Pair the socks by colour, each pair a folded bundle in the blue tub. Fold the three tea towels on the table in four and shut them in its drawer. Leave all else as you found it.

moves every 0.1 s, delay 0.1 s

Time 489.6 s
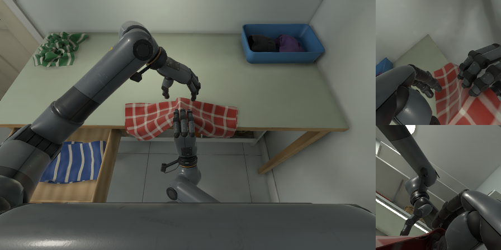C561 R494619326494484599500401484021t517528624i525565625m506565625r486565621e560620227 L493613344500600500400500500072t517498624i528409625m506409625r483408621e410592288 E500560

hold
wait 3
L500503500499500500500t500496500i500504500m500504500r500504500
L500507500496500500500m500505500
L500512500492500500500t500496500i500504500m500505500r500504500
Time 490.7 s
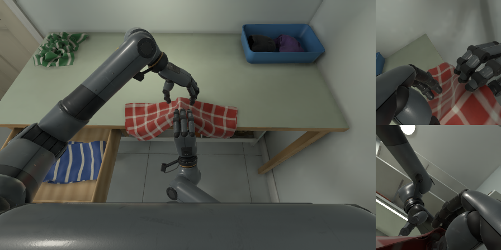C561 R494619326494484599501401484021t517528624i525565625m506565625r486565621e560620227 L493621344500598482400500500058t517489624i527416625m506414625r484414621e414593289 E500560

L500518497493500500500t500503500i500499500m500500499
L501518496495500500500m500499500
L500517495496500500500m500499500
L500513495497500500500
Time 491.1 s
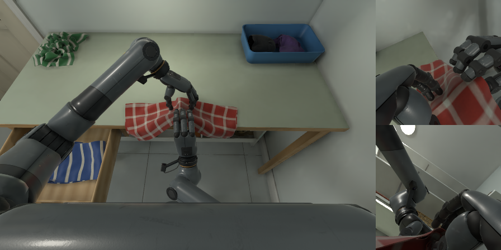C561 R494619326494484599501401484021t517528624i525565625m506565625r486565621e560620227 L493629342500596471400500500058t517490624i527416625m506415624r484415621e416595289 E500560

L500508497
Rt500501500 L500504498499500500500
L500501499
hold
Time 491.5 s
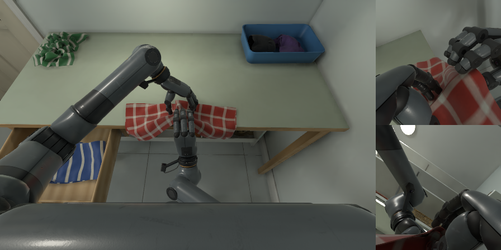C561 R494619326494484599501401484021t517527624i525565625m506565625r486565621e560620227 L493632341500595469400500500059t517491624i527415625m506415625r484415621e416596288 E500560

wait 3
Lt500496500i500504500m500504500r500504500
Lm500505500r500505500
Rt499501499 Lt500496500i500504500m500505500r500505500
Rt500501500 Lt500496500i500505500m500505500r500505500
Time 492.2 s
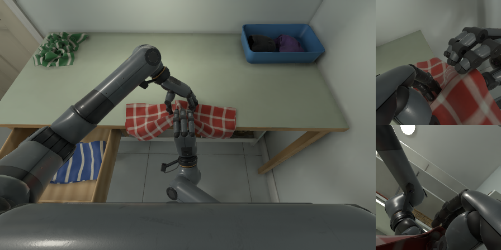C561 R494619326494484599501401484020t517528624i525565625m506565625r486565621e560620227 L493632341500595469400500500053t517488624i527419625m506419625r484419621e416596288 E500560

Lt500496500i500505500m500505500r500505500
Rt501500500 Li500505500m500505500r500505500
Lt500496500i499505500m500505500r500505500
Lt500496500i499506500m500505500r500505500
